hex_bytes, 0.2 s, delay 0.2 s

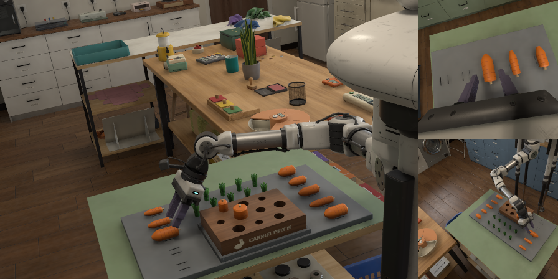R -184 709 1138, -51 84 -18, -35 -1 94, 46. Base. Camera 784, -5 39 92, 99 12 0

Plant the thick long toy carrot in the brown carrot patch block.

7DE7FA847800800800C22800800800
